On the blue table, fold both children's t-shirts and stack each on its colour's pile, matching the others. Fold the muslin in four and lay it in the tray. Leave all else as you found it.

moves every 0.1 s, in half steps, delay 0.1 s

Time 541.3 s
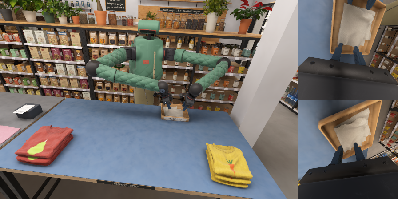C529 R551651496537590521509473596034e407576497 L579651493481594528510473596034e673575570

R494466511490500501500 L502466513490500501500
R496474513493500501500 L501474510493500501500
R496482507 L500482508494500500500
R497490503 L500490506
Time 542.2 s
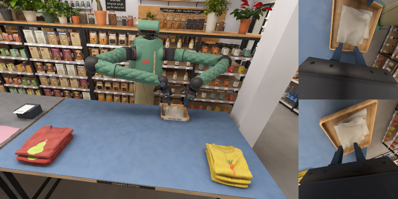C529 R550646498537592516510479597034e406571497 L580646495481596523510479597034e676573574

R484494507 L499504507497500497504
R472492509497500500500 L497512511493500496500
R463490512 L497520514490502493504
R460488512496500501500 L497526517489502489500e496502493
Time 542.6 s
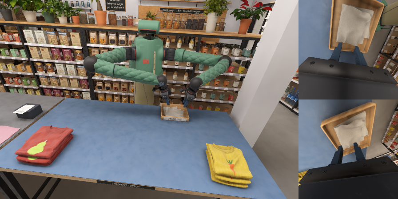C529 R547645499537592515510480598034e401570499 L580649496483597519510482598041e677574576

R460488512 L497528514489502489504
R460490512497500500500 L499528513487502490500
R458494512497500500500 L500534511487502490504
R459488513496500501500 L500532508487502490500
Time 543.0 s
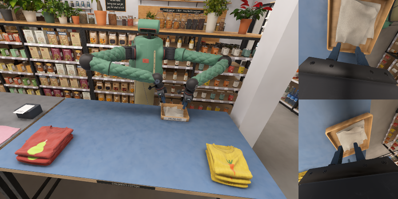C529 R538643501536592513510483598034e393568502 L580655499491599511510490599049e677574576

R459488513 L500534506487502490503
R459490513497500500500 L500536506489502489500
R460492512497500500500 L500536503490500490500e491510483
R469492512e480498511 L499538501e487514485
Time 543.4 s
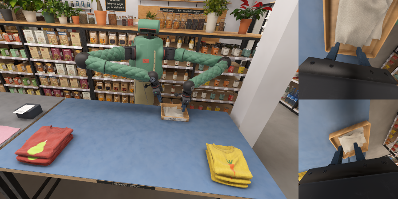C529 R530642503536593510510485598034e385567505 L581664500499600502511498599052e677576575

R480494506499498501500 L499536501e490518485
R492492503 L499536501
R496498504500500500500 L499538501
L499528501
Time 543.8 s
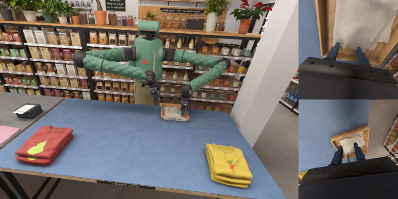C529 R526641504535593510509486599034e383566506 L581671500500600501511499599052e676579574

L499516501
L499506501
hold
hold
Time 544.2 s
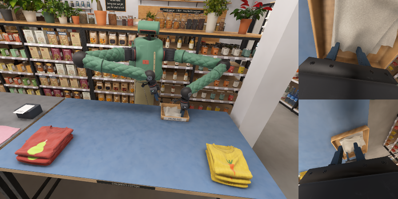C529 R526641504536593510510486599034e383566507 L581676500500600500511500599052e675581574

hold
hold
hold
L499500501
L499502501
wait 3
L497502506500496500505
L497500509500492500510
